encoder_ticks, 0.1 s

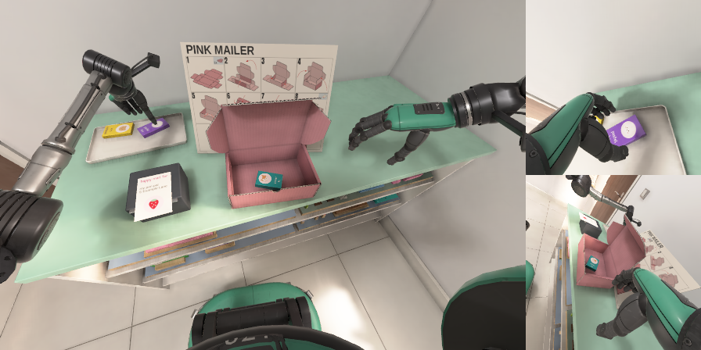R joints -10 67 36 120 109 -76 -44, 414 -310 151, 8 15 -99, 46 87 17, 81, tips 16 -1 125, 21 95 125, 4 94 126, -13 95 122, -28 96 107. L joints 68 26 -35 65 17 -78 56, 733 294 66, 9 -8 -99, -80 -60 -3, 68, tips 15 -5 124, 22 -88 125, 4 -89 125, -13 -89 121, -27 -87 110. Torso joints 170. Base. Head -8 42. Camera 175 -12 442, 57 -10 -81, -14 -99 3
1933,2808,2458,3416,3288,1185,1545,81,16,-1,125,21,95,125,4,94,126,-13,95,122,-28,96,107,2824,2343,1649,2788,2242,1166,2683,68,15,-5,124,22,-88,125,4,-89,125,-13,-89,121,-27,-87,110,170,0,0,2048,1957,2525

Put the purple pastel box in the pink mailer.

1933,2809,2457,3415,3288,1185,1545,80,15,-1,125,21,95,125,4,95,125,-13,95,122,-27,95,107,2810,2339,1647,2775,2235,1190,2689,68,15,-5,124,21,-88,125,4,-89,125,-13,-89,121,-28,-91,108,170,0,0,2048,1957,2525
